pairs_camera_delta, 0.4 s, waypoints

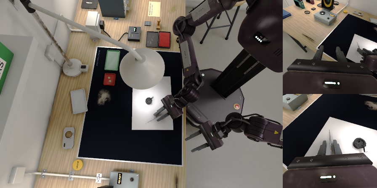R 84 115 975, -67 56 49, -48 -83 29, 23. L 218 221 839, -75 52 42, -43 -85 30, 42. Camera 1754, 0 -34 -94

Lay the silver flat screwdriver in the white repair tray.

R: position x=+0 y=+2 z=+5 rotation rx=-0.2 ry=-0.2 rz=-0.7 | L: position x=+1 y=+0 z=+0 rotation rx=+0.0 ry=+0.4 rz=-0.2
